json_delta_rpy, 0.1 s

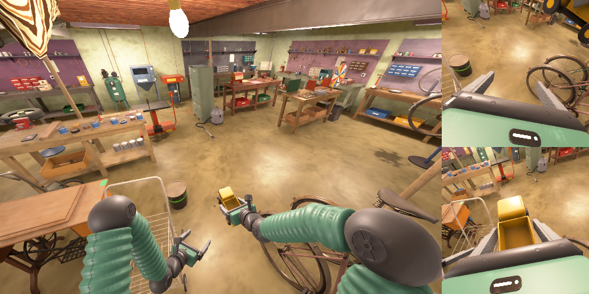R 554 -50 1214, 74 34 -57, 42 -91 0, 88. L 466 111 1065, 74 -34 -58, -41 -91 0, 105. Base. Head 0 35. Camera 124 -1 1860, 82 0 -58, 0 -100 0

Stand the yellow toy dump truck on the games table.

{"right": {"position": {"x": 0.0, "y": -0.7, "z": 0.0}, "grip": 0.73}, "left": {"position": {"x": 0.0, "y": -0.4, "z": 0.0}}, "base": {"forward": 25.1, "left": -13.6, "turn_left": 0.3}}
